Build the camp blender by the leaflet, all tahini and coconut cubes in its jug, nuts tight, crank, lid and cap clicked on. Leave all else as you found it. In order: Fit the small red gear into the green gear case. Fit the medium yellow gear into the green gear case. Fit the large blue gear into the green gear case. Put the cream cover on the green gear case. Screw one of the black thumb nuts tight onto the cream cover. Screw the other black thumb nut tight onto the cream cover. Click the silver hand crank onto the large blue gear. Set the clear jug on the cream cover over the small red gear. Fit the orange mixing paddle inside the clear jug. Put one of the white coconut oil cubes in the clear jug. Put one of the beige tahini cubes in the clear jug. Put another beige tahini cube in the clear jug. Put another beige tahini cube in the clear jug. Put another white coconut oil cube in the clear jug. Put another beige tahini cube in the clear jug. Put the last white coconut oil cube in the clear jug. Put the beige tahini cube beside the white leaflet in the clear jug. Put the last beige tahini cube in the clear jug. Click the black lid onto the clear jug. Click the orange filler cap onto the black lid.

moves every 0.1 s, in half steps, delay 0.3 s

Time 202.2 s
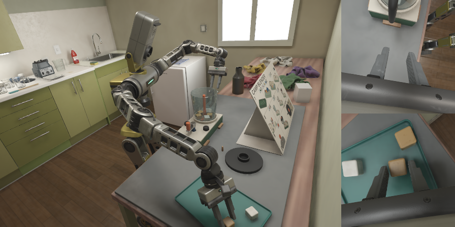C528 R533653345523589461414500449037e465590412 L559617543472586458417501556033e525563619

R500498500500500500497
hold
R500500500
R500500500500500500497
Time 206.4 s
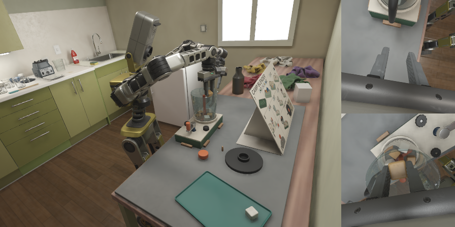C528 R542607491500600499418500442029e486552446 L559617543472586458417501556033e525563619

R500522500
R499506498500500500510
hold
hold
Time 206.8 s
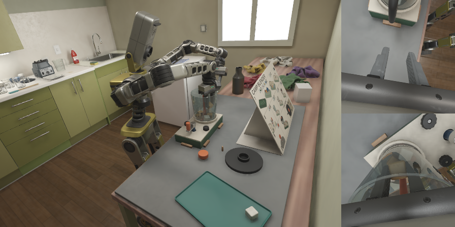C528 R542623491500600500418500442029e489558444 L559617543472586458417501556033e525563619

hold
hold
hold
R500482500
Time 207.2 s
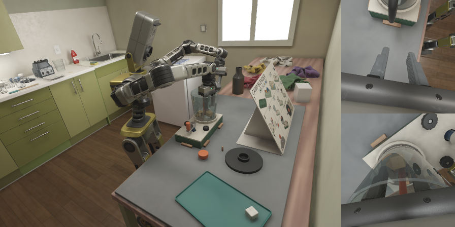C528 R542623491500600500418500442039e489559443 L559617543472586458417501556033e525563619

R500462500
R501434502e487468510
R500412500
R501402494
R501408482497500500500
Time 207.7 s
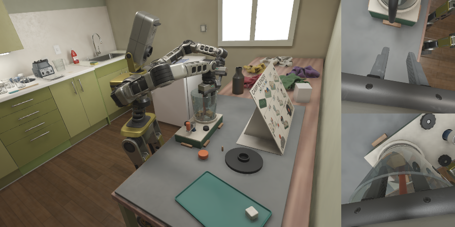C528 R542618491500600500418500442039e487555444 L559617543472586458417501556033e525563619

R502434450492502496500
R504468419487502493510
R506500392482502489500
R507522377479502489500
